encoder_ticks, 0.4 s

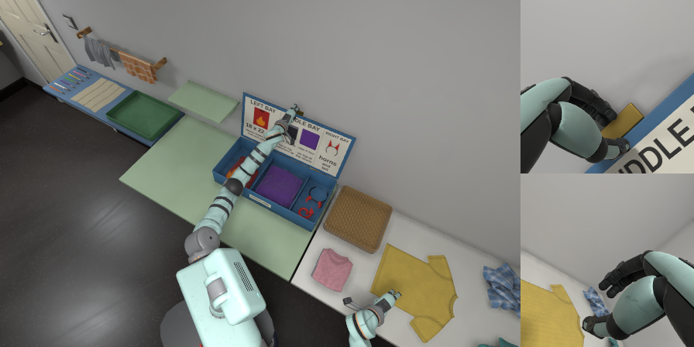R joints 44 54 -16 126 56 -98 78, 547 -237 312, 50 0 -87, 87 1 50, 35, tips 12 16 105, 18 63 106, 3 63 105. L joints 58 52 5 59 13 -38 38, 705 598 413, 71 41 -57, -49 -29 -82, 26, tips 13 -21 105, 17 -58 106, 3 -60 106. Torso joints 262. Base. Camera 60 -181 1385, 28 48 -83, 87 -49 1
2550,2664,1862,3480,2680,936,2937,35,12,16,105,18,63,106,3,63,105,2703,2639,2105,2717,2200,1613,2483,26,13,-21,105,17,-58,106,3,-60,106,262,0,0,2048

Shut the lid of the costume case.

2552,2664,1861,3480,2680,934,2937,35,13,15,105,18,63,106,3,63,105,2698,2652,2108,2753,2276,1526,2472,12,13,-21,105,17,-57,105,3,-54,105,262,0,0,2048
